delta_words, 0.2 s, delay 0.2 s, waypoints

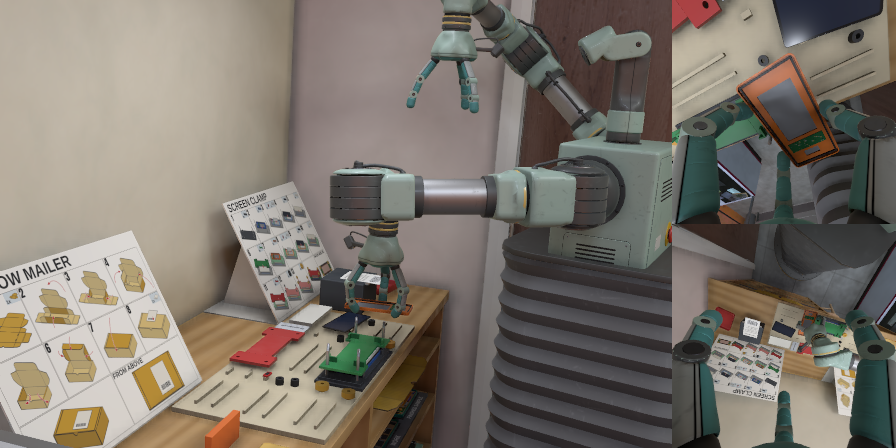R 244 65 1636, 0 100 0, -53 0 -85, 142, tips 0 -82 147, 71 41 147, -71 41 147. L 112 475 1512, 0 100 -1, 25 1 97, 81, tips 0 52 147, 40 -24 147, -40 -24 146. Base. Camera 577, 1 20 98, 100 -6 0

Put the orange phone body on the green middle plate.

R right 0 tipaway 0 L left 26 up 12 near 52 cw 45 close 16t500493500i496504499m505503500 B501500500
